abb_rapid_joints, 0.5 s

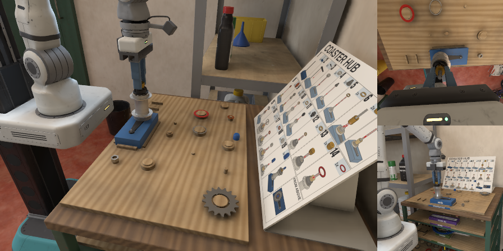R joints 17 -1 124 0 57 163, 404 -106 1010, 0 1 -100, -2 -100 -1, 22. Torso joints 431. Camera 618 -668 1241, -11 84 -52, 99 16 4
MoveAbsJ [17.3,-1.1,124.0,0.4,57.4,163.3], vmax, fine, tool0;
g_MoveTo 22.4;
Set_torso [431.5];

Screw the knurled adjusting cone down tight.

MoveAbsJ [17.3,-1.1,124.0,0.4,57.4,159.4], vmax, fine, tool0;
g_MoveTo 37.4;
